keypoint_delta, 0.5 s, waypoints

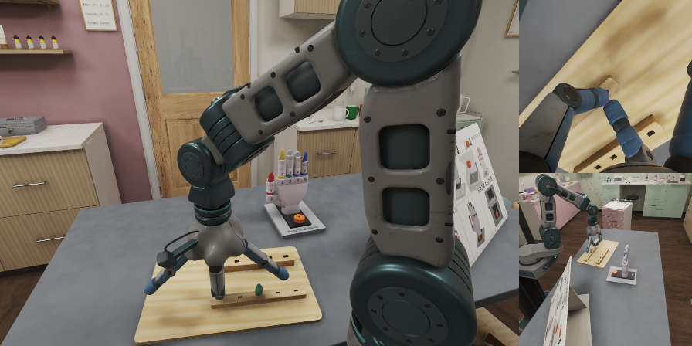R -76 409 383, 0 100 0, -14 0 99, 0, tips 0 -8 158, 124 0 138, 0 10 158, -124 0 138. Base. Camera 1322, 0 41 91, 100 0 0

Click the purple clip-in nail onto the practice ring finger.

R500497500t500514491i487500510m500480487r513500511 B500500500
